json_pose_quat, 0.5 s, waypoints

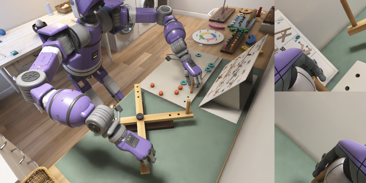R 691 -348 145, 18 3 -98, 97 17 18, 8, tips 16 34 125, 24 57 125, 6 56 126, -10 41 61. L 639 150 78, 19 -7 -98, -92 33 -20, 28, tips 15 -25 124, 24 -68 126, 6 -68 125, -10 -40 66. Base. Camera 876 -542 736, -49 52 -70, 79 61 -10
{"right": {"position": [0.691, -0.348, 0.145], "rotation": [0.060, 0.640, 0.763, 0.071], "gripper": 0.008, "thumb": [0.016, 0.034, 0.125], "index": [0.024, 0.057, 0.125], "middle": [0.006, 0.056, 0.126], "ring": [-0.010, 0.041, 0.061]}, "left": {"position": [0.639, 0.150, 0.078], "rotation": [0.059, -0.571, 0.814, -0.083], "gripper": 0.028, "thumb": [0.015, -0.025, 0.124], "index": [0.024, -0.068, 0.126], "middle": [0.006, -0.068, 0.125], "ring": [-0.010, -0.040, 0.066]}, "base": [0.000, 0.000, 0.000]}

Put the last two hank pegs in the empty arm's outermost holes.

{"right": {"gripper": 0.000, "thumb": [0.016, 0.039, 0.123], "index": [0.023, 0.056, 0.125], "middle": [0.006, 0.054, 0.124], "ring": [-0.010, 0.041, 0.060]}, "left": {"position": [0.639, 0.151, 0.036], "rotation": [0.060, -0.572, 0.814, -0.084], "gripper": 0.029, "middle": [0.006, -0.069, 0.125], "ring": [-0.010, -0.040, 0.065]}}
